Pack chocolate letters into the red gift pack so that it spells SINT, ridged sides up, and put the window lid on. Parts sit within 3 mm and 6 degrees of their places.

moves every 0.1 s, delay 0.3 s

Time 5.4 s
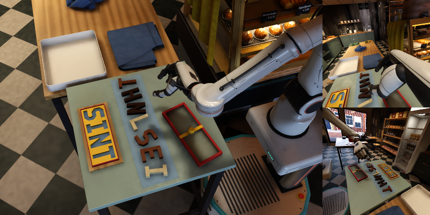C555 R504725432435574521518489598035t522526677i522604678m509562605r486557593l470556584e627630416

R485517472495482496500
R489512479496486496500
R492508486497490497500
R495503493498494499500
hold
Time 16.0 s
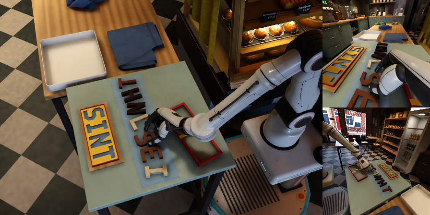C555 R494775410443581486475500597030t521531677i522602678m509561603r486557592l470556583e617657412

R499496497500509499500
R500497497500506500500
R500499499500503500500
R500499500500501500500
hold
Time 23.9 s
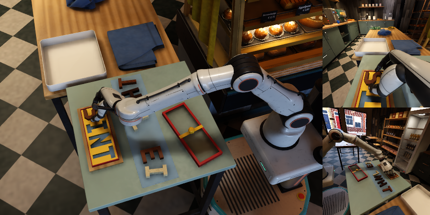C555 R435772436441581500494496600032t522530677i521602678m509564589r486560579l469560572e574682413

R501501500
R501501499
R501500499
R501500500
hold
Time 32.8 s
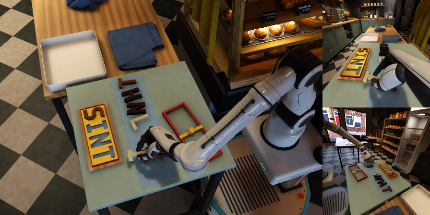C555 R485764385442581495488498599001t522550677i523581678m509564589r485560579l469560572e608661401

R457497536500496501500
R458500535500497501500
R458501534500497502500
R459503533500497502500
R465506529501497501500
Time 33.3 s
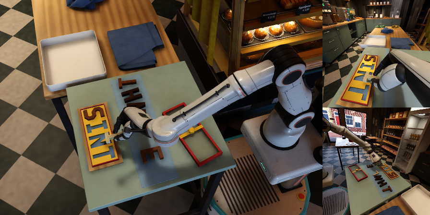C555 R461763405443582490481499598001t522550677i523581678m509564589r485560579l469560572e597665406

R472508523501497501500
R482510514
R492510507
R498507502
R500502501500500501500
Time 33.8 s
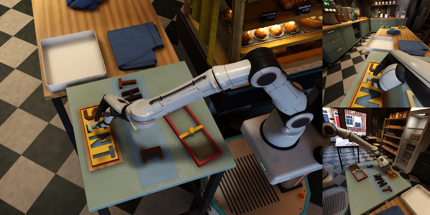C555 R441766420444582487476498597001t522550677i523581678m509564589r485560579l469560572e584673411

hold
hold
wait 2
R501499499
hold
R501499499
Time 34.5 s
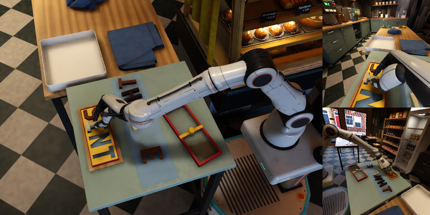C555 R440769421443581487475498597001t522550677i523581678m509564589r485560579l469560572e582675412

hold
hold
hold
Rt502510497i501492498r500501500
hold
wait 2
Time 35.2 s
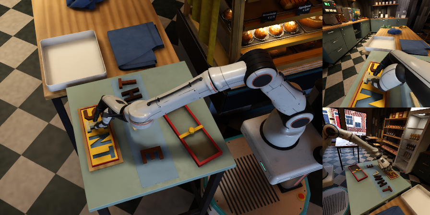C555 R440769421443581487475498597001t522550677i523581678m509564589r485560579l469560572e582675411

hold
R502500500
R502502500500500501500
R501504500
R501505500
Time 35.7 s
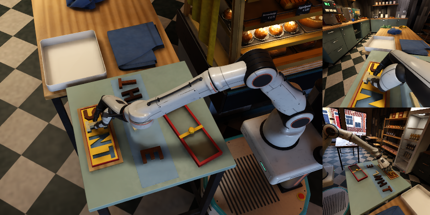C555 R440769421443581487475498597001t522551676i522582679m509564589r486561580l469560572e582675411

R501504501
R502503501
R501503500
R501503500
hold
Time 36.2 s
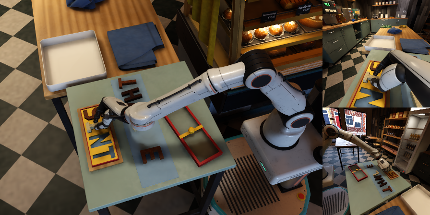C555 R440772421442581487475498597001t522551676i522582679m509564589r486561580l469560572e581675411

R501499500
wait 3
Rt500509498i502490497
hold
Rt500508498
R501499501t500504499i500495499
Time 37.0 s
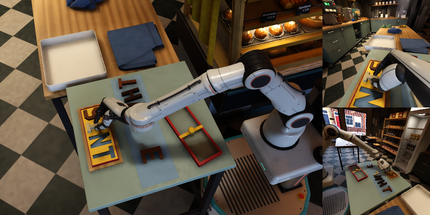C555 R440773421442581487475498597001t522551676i522582679m509564589r486561580l469560572e581676411

Rt500500499i499500500
Rt500499500i499501500
Rt500498500i500501500
Rt500498500i500502499
Rt500496500i500503499
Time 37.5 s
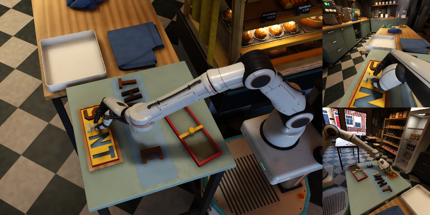C555 R440773421442581487475498597002t522550677i522583679m509564589r486561580l469560572e581676411

Rt499492500i499507499m500500503r500497504l500499502
Rt499492500m500498510r500497509l501497508
Rt499493500i499503500m500499507r500499507l501498505
Rt499495500m500497507r500499504l501498508
Ri500499500m499498506r500500503l501499506
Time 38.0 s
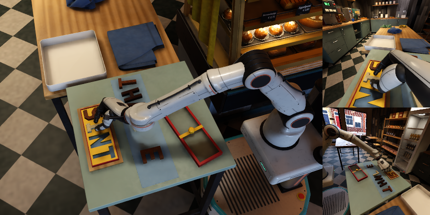C555 R440773421442581487475498597008t522546676i522587678m509564589r486560580l469559572e581676411

hold
Rt499499501r500500503
Rt499500501m500501502r500500503
Rm500501502r500500503l500500501
R503492501500501501500t499501500m500501502r500499502
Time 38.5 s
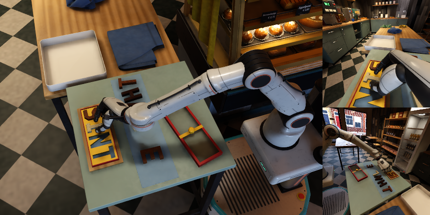C555 R440773421442581487475498597015t522539676i522591678m509559601r486558590l470556583e581675411

R506481503t499499500i500501500m500501502
R518475510500502500500t500494500i500507500m500501502
R534478519499504500500t500489500i500512500m499501502
R544484525499505501500t501488500i500513500m499501501
R547490528499505500500t500493500i499509500m500501500
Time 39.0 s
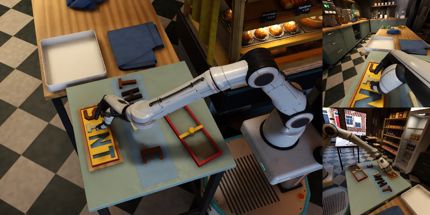C555 R442767422441580488477497597015t521539677i522592678m509561604r486557593l469556585e583674412

R547497528500505500500
R547501528500506500500t500499500
R544505525500505499500
R538507521499504499500
R527509515499504500500
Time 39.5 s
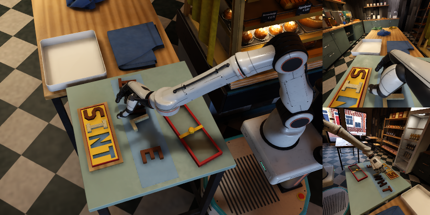C555 R466761436439579492486498599036t521527677i521606678m509562605r486557593l469556585e601662416

R516511509
R508509505
hold
hold
hold
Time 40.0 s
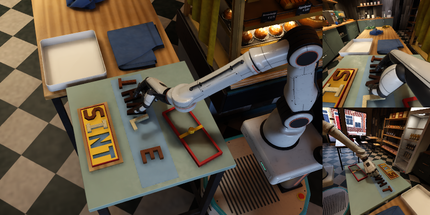C555 R481766444438579495491500600036t521527677i521606678m509562605r486557593l469556585e612658418

hold
hold
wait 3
R500508502500501501500
R500516504500501502500
R501519503500500502500
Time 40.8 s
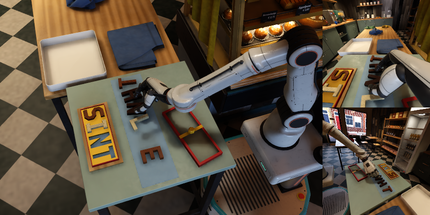C555 R481766445439579495492499600036t521527677i521606678m509562605r486557593l469556585e611658418

R501516501
R501512500
R501508500
R501504500
hold
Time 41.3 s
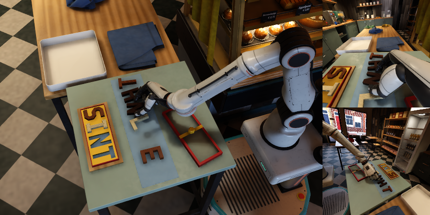C555 R481774446437578496492499600036t521527677i521606678m509562605r486557593l469556585e607660419

hold
Rt499504500i500497500
Rt499506500i500494500
hold
Rt499502500i500494500
Rt499504499i500497499
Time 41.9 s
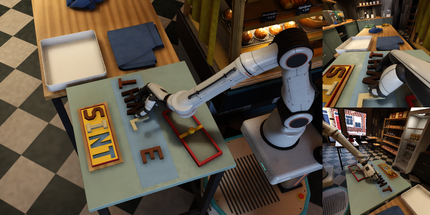C555 R481776446437577495492499600035t522528677i521605678m509562605r486557593l469556585e605660419

Rt500507499i501494499m500500498r500501498l501500498
Rt500512498i501491498m500499495r500500496l501501496
Rr500500496
Rm500500495r500500496l501501496
Rm500500495r500500496l501501497
Rr500501496l501501497
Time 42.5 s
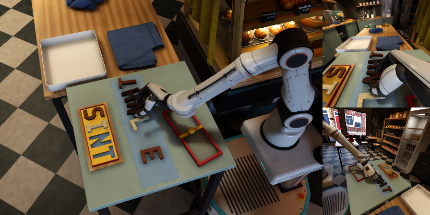C555 R481776446437577495492499600030t522530677i522600678m509562602r486557591l470556582e605660419

Rm500500496r500501496l500501497
Rm500500496r500501496l500500497
R501498501m500500496r499501496l500500497
R500489500m500501496r499501497l500501497
R497479497
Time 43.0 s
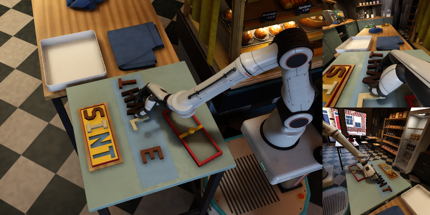C555 R481776446437577495492499600030t523530677i521600678m509562595r486558584l470558577e605660419

R486474485500497500500m500502498r500502498l500501498
R476476472500495500500
R469482464501495499500
R466486461501494499500r499502499
R464491460500494499500
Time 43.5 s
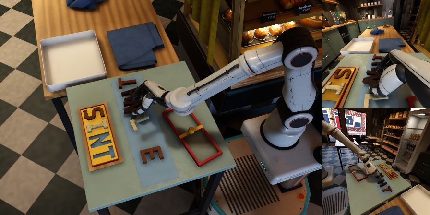C555 R477768441437577494489499599030t521531677i521601678m509563590r486559580l469559573e608659418

R465494460500494500500
R466497461500494500500
R467499462500494500500
R472504467499494500500
R478508475499495501500
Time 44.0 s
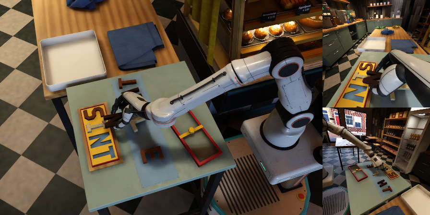C555 R458763419440579489480498598030t521531677i521601678m509564589r485561579l469559572e598664412

R487510486500497501500
R494510494
R499506499
hold
hold
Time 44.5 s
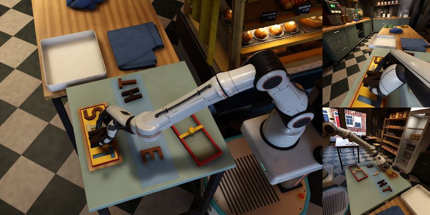C555 R445767405442580485472498596030t521531677i521601678m509564589r485561579l469559572e586672407

hold
hold
hold
hold
R501499501
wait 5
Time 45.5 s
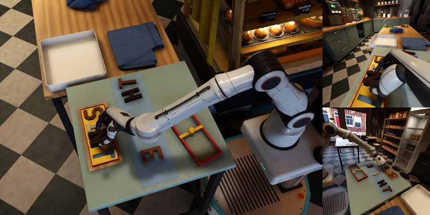C555 R445769405442580484472499596030t521531677i521601678m509564589r485561579l469559572e585672407

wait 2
Rt502510498
hold
R501501500499500501500
R502503500499500502500
R502504501499499502500
R502504500499499502500
R502504500
R501504500
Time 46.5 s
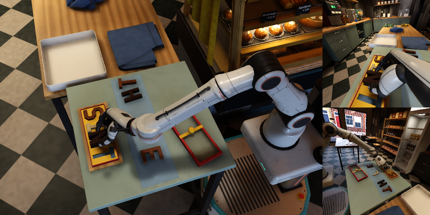C555 R445770405440579483472499596030t523531677i521601678m509564589r485561579l469559572e585672407

R501503501
R501503501
R501502501
R501502500
R501502500
